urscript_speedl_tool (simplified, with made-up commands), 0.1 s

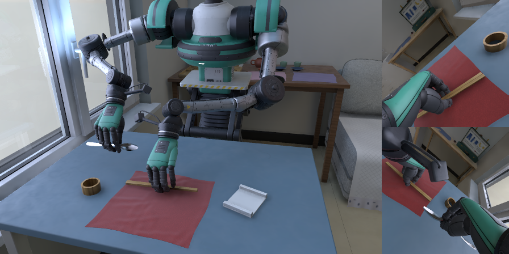R -245 402 802, 2 100 0, -22 1 -98, 0, tips 14 43 124, 21 52 126, 4 50 125, -12 50 121, -28 49 109. L -102 462 674, 2 100 1, 30 -2 95, 8, tips 15 -32 125, 21 -55 126, 4 -55 125, -13 -55 122, -28 -51 109. Base. Camera 478, -1 39 92, 100 3 0

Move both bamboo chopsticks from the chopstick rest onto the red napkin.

right: speedl(in_tool([0.000, 0.000, 0.000, 0.00, 0.00, 0.00]), a=5)
right: rq_move(255)
right: set_thumb([0.000, 0.000, 0.000])
right: set_index([0.000, 0.000, 0.000])
right: set_middle([0.000, 0.000, 0.000])
right: set_ring([0.000, 0.000, 0.000])
right: set_little([0.000, 0.000, 0.000])
left: speedl(in_tool([-0.017, -0.002, 0.016, 0.00, 0.00, -0.18]), a=5)
left: rq_move(255)
left: set_thumb([0.000, 0.000, 0.000])
left: set_index([0.000, 0.000, 0.000])
left: set_middle([0.000, 0.000, 0.000])
left: set_ring([0.000, 0.000, 0.000])
left: set_little([0.000, 0.000, 0.000])
set_base([0.000, 0.000, 0.00])
